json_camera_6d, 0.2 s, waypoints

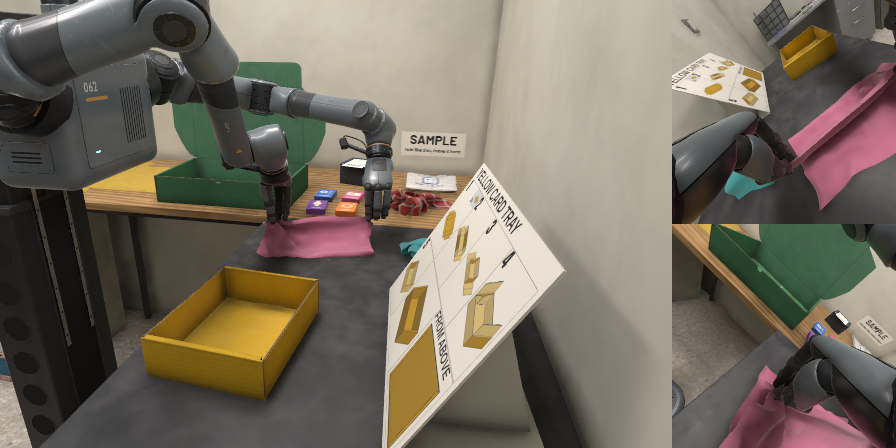R -151 -18 1090, -1 94 35, 3 -35 94, 0, tips 16 37 124, 24 50 124, 6 52 125, -13 47 121. L 86 -24 1101, -1 94 35, 2 -35 94, 0, tips 14 -41 124, 24 -52 126, 6 -50 124, -13 -47 121. Base. Camera 444, 1 -93 -35
{"right": {"position": [-0.151, -0.018, 1.090], "rotation": [-0.999, -0.019, 0.029, 0.034, -0.353, 0.935], "gripper": 0.000, "thumb": [0.016, 0.037, 0.124], "index": [0.024, 0.050, 0.124], "middle": [0.006, 0.052, 0.125], "ring": [-0.013, 0.047, 0.121]}, "left": {"position": [0.086, -0.024, 1.101], "rotation": [-1.000, -0.016, 0.015, 0.020, -0.352, 0.936], "gripper": 0.000, "thumb": [0.014, -0.041, 0.124], "index": [0.024, -0.052, 0.126], "middle": [0.006, -0.050, 0.124], "ring": [-0.013, -0.047, 0.121]}, "base": [0.000, 0.000, 0.000]}

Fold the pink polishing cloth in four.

{"right": {"position": [-0.151, -0.014, 1.097], "rotation": [-0.999, -0.023, 0.037, 0.043, -0.353, 0.935], "gripper": 0.001, "thumb": [0.018, 0.056, 0.116], "index": [0.023, 0.040, 0.120], "middle": [0.006, 0.046, 0.122], "ring": [-0.012, 0.047, 0.121]}, "left": {"position": [0.086, -0.017, 1.113], "rotation": [-1.000, -0.018, 0.023, 0.028, -0.353, 0.935], "gripper": 0.000, "thumb": [0.018, -0.055, 0.119], "index": [0.023, -0.042, 0.122], "middle": [0.006, -0.048, 0.123], "ring": [-0.012, -0.048, 0.121]}, "base": [0.000, 0.000, 0.000]}
